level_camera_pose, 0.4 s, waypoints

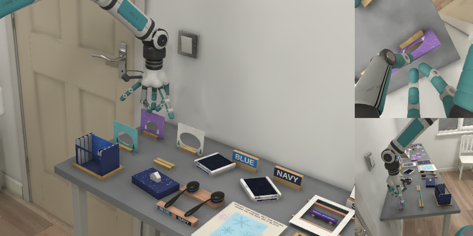R -56 664 1543, 0 100 0, 62 0 79, 15, tips 0 -15 146, 113 -37 129, 9 13 147, -9 12 146, -113 -36 129. Camera 772, 2 41 91, 100 -4 0
R486666636500600500562500579015t500500500i500500500m500500500r500500500l500500500

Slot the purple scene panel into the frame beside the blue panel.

R486670636500600500562499579006t500505500i499501501m497496500r502498500
